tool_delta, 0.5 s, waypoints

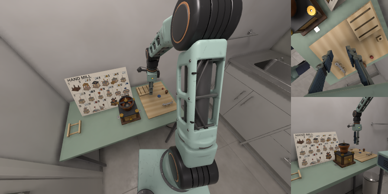R 40 533 513, 0 100 0, -1 0 100, 45. Base. Camera 690, 0 77 64, 100 0 0

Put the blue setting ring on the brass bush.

R422555595 B500500500
